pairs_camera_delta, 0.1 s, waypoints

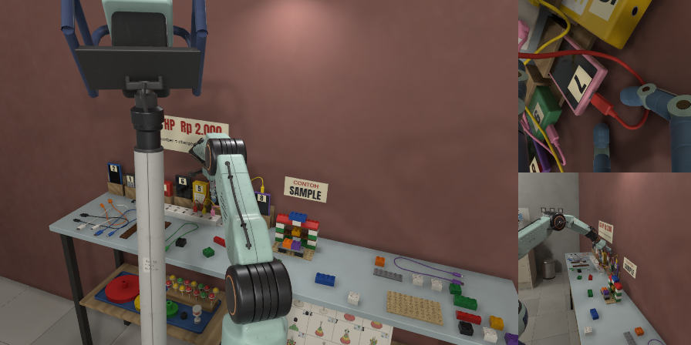R -159 32 1555, 18 43 88, 28 -89 37, 83, tips 0 -92 143, 26 12 142, -25 10 142. Base. Camera 829, 4 -92 -39

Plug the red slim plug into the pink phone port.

position x=+2 y=-9 z=+1 rotation rx=-4.1 ry=+0.9 rz=+1.3 grip=+21 thumb thumb_x=+0 thumb_y=+0 thumb_z=+0 index index_x=+4 index_y=+16 index_z=+2 middle middle_x=-9 middle_y=+19 middle_z=+3 | base forward=+0 left=+0 turn_left=+0.0
